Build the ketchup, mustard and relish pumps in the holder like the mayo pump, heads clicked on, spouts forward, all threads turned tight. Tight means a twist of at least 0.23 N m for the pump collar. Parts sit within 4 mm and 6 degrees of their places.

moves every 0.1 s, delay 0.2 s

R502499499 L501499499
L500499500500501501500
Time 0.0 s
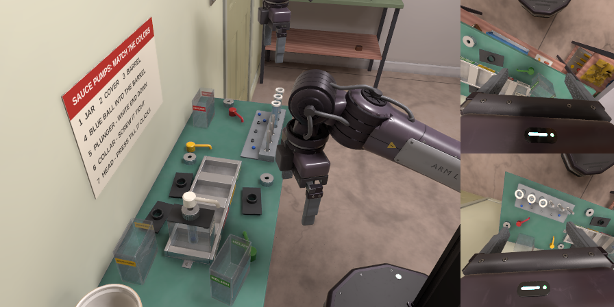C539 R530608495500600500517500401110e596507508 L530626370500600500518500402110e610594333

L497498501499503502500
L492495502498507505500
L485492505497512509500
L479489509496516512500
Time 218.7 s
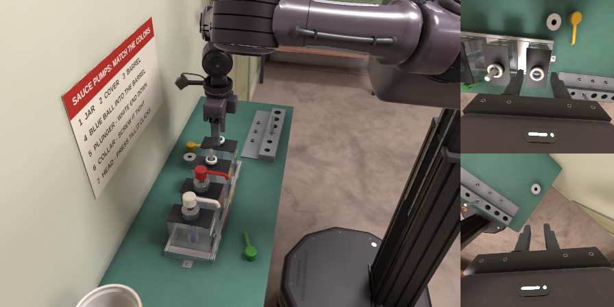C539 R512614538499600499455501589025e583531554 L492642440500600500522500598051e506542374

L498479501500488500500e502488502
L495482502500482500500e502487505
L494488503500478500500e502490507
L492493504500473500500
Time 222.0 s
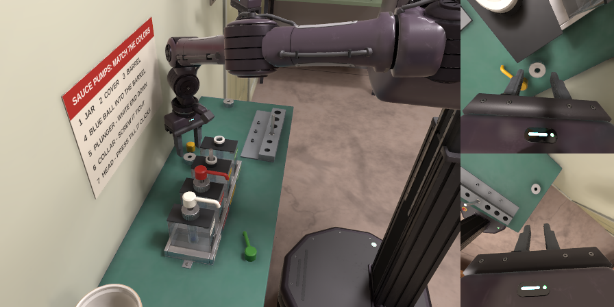C539 R512614538499600499455501589025e583531554 L470664454500600500424500435051e510564398

L502511498
L502515499
L501515499
L501511499
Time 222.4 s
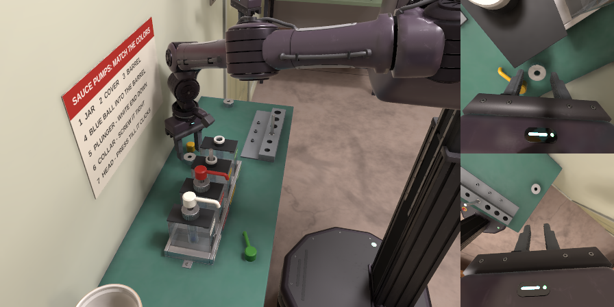C539 R512614538499600499455501589025e583531554 L471668454500600500424500435051e510565399

L501505498
L502501498
hold
hold
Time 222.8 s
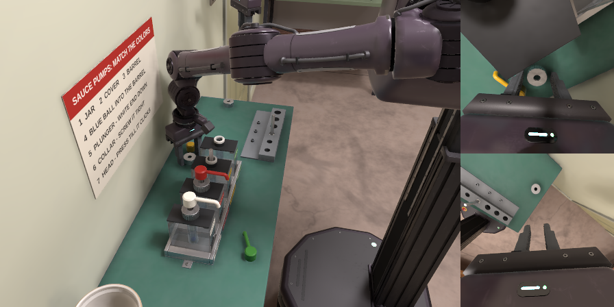C539 R512614538499600499455501589025e583531554 L470672454500600500424500435051e512569401

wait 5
L503499498501500500480
hold
hold
hold
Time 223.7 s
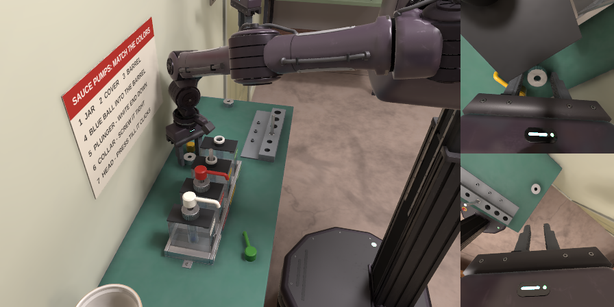C539 R512614538499600499455501589025e583531554 L471672454500600500424500435051e512569400

L501499499
hold
L501496498500500500494
L501490498
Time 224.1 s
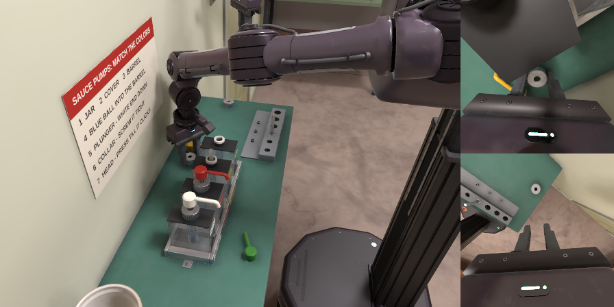C539 R512614538499600499455501589025e583531554 L471672454500600500424500435036e512569400

L502482497e496487497
L503474497
L503465496500501500500
L504457493500502500500
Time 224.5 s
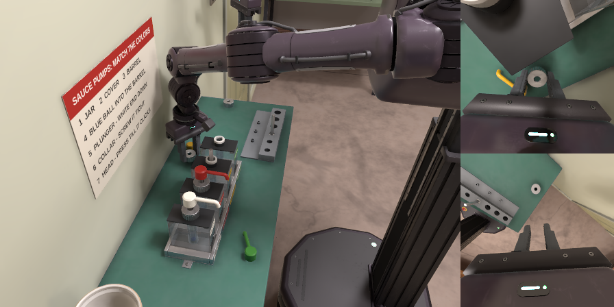C539 R512614538499600499455501589025e583531554 L471667453500600500424500435036e509563397

L505452490500503500500
Re497500499 L507451487500504500500e496464483
L511456481499506499500e497463478
L514463474499508499500e500466472
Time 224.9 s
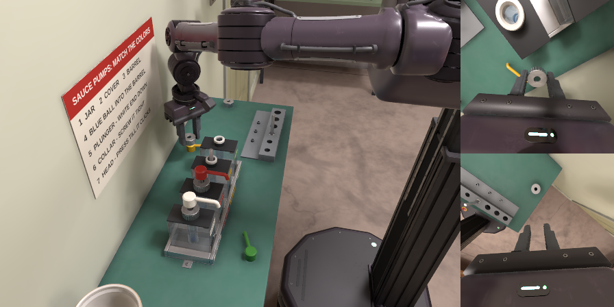C539 R512614538499600499455501589025e583531554 L472651451499600501422500437036e507555390

L518471467500511500500e502470466
L521477460500513500500e504478460
L521483459500513499500e506485460
L519489462500512499500e507490465
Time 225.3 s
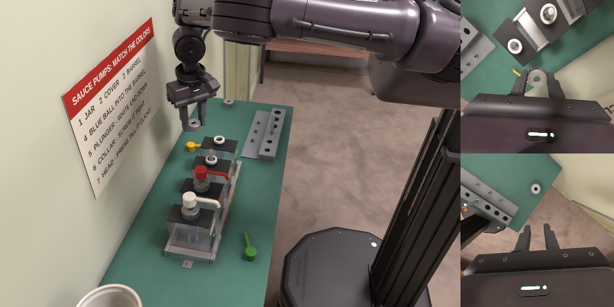C539 R512614538499600499455501589025e583532554 L478634441499600500415499448036e506539376

L516495469499510500500
L513502476499508500500
L510506483500505500500
L506507489500503500500
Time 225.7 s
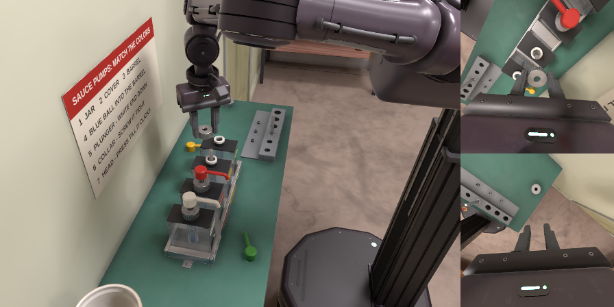C539 R512613538499600499455501589025e583531554 L486629423499600500406499465036e510534357

L503505494
L502502497500501500500
L501500499
hold
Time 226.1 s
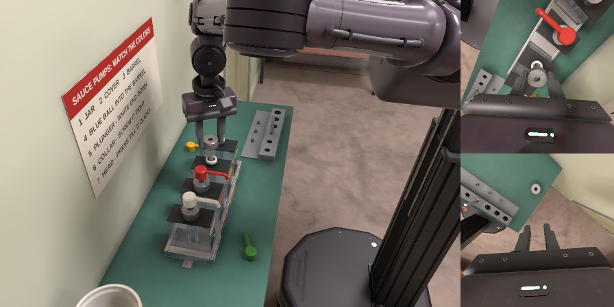C539 R512614538499600499455501589025e583531554 L488632420499600500405499469036e511535354

hold
hold
hold
L500500499
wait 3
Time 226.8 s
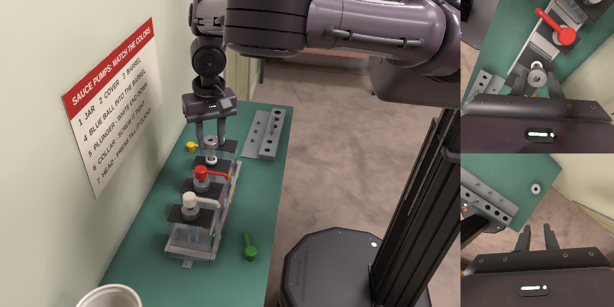C539 R512614538499600499455501589025e583531554 L488632420499600500405499470036e511535354

L502503500
L502507500
L501508500
L501507500
L501507499
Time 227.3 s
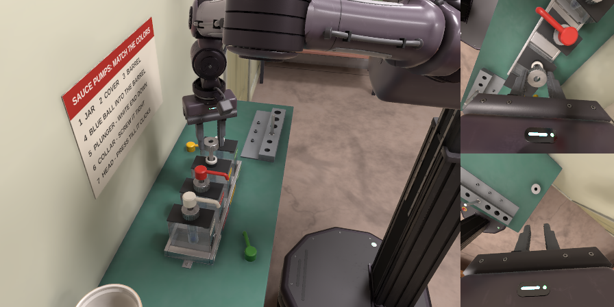C539 R512614538499600499455501589025e583531554 L488634420500600500405500470036e510536355

L501509498
L501512498
L501515499
L501514499
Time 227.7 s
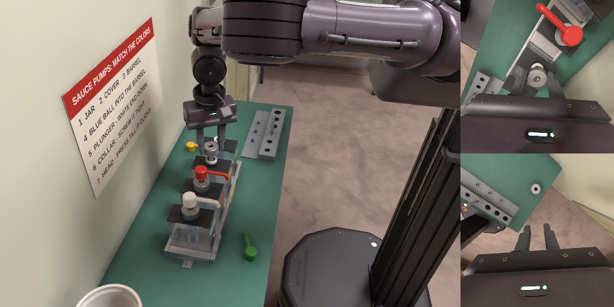C539 R512614538499600499455501589025e583531554 L488637420500600500405500470036e510538356

L501510499
L500507499
L501505499501502500500
L501503499500512500500e499497506
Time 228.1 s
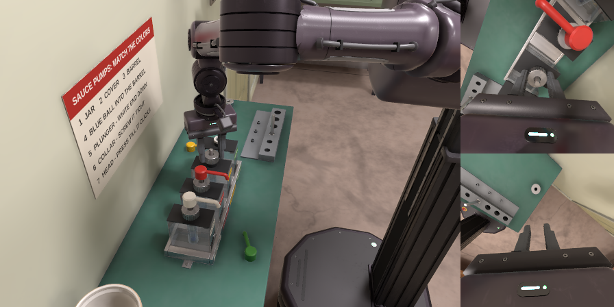C539 R512614538499600499455501589025e583531554 L488643420500600500405499470036e509541356

L501504500500526500500
L501504500500538500500
L501504500500546500500e499492510
L501504500500550500500e500488509
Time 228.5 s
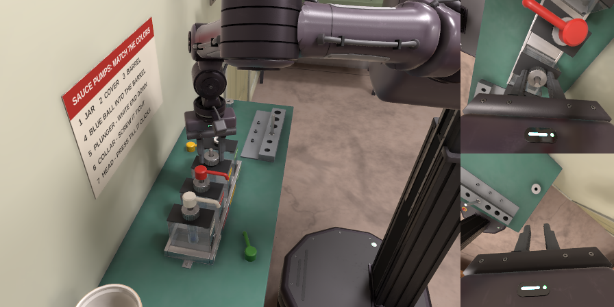C539 R512613538499600499455500589025e583531554 L488644420500600500401500489036e509540357

L501504500500551500500
L502504500500552501500e500496504
L502504500500552501500e499501503
L502504500500551500500e499502501
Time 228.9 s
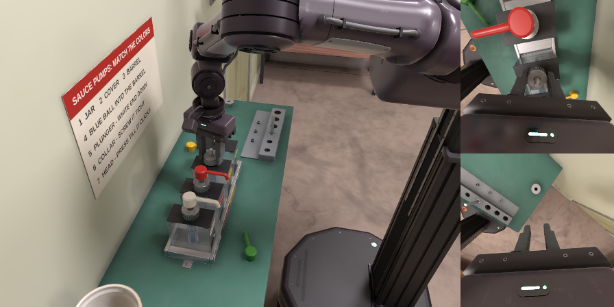C539 R512614538499600499455501589025e583532554 L488644420500600500418500557036e509535360

L502503499501551500500e499503501
L502503499501551500500e499504500
L503503499500551500500
L503503500500551501500e499504502
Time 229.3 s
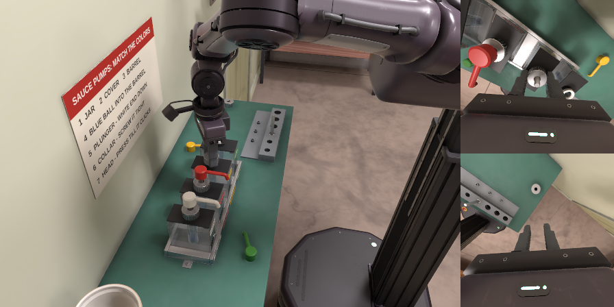C539 R512613538499600499455501589025e583531554 L488644420500600500490500600036e509534361

L503503499500551501500
L503503499500551500500e499501503
L503503499500551500500e499503501
L503503498500551500500e499503502
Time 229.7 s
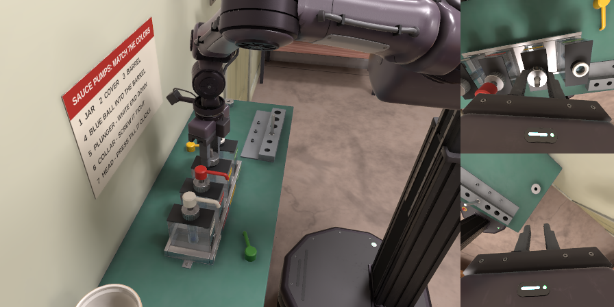C539 R512614538499600499455501589025e583532554 L488644420499600500554500584036e509534361

L502503498500551500500e499503501
L502503498499551500500e498504503
L502503498499551501500e498505504
L502503498500551501500
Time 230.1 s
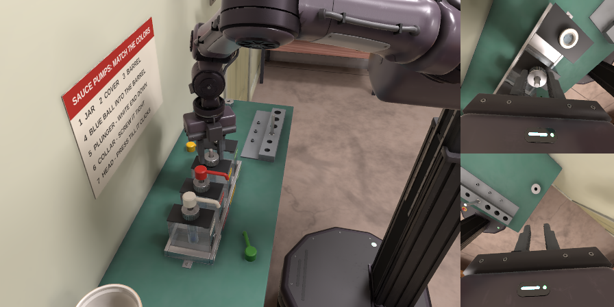C539 R512613538499600499455501589025e583531554 L488644420500600501597500523036e509534361

L502503498500551501500e499503503
L501503498499551501500
L501503498500550501500
L501503498500543501500
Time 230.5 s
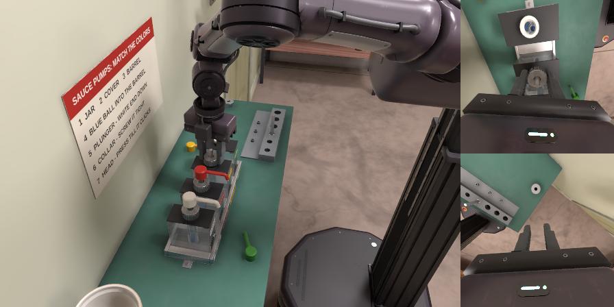C539 R512614538499600499455501589025e583531554 L488644420500600500581500441036e509533361

L501503498500533501500
L500503499500519500500
hold
hold
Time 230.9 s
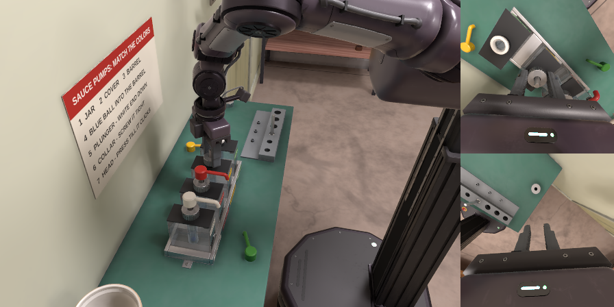C539 R512614538499600499455501589025e583531554 L489644420500600500539500408036e510530363

L500503499500500500515
hold
hold
hold
L501501499
